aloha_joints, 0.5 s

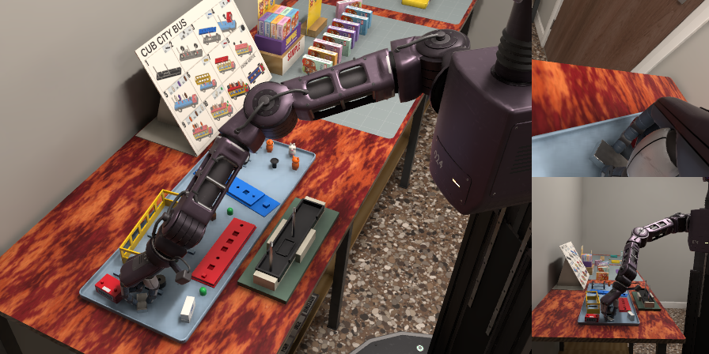R joints 75 16 -121 52 54 -35 78, 650 -119 20, 0 0 -100, 99 -12 0, 7, tips 13 25 104, 13 53 105, 6 37 60, -8 34 54, -18 33 48. Torso joints 705. Base. Camera 613 658 987, -20 -73 -66, -97 26 0
[1.318, 0.279, -2.106, 0.907, 0.938, -0.609, 1.368, 0.09, 0.013, 0.025, 0.104, 0.013, 0.053, 0.105, 0.006, 0.037, 0.060, -0.008, 0.034, 0.054, -0.018, 0.033, 0.048, 0.705, 0.000, 0.000, 0.000]

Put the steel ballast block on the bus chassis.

[1.504, 0.565, -2.202, 1.400, 0.885, -0.406, 1.079, 0.00, 0.014, 0.039, 0.099, 0.015, 0.039, 0.100, 0.006, 0.037, 0.057, -0.008, 0.034, 0.051, -0.017, 0.033, 0.045, 0.705, 0.000, 0.000, 0.000]
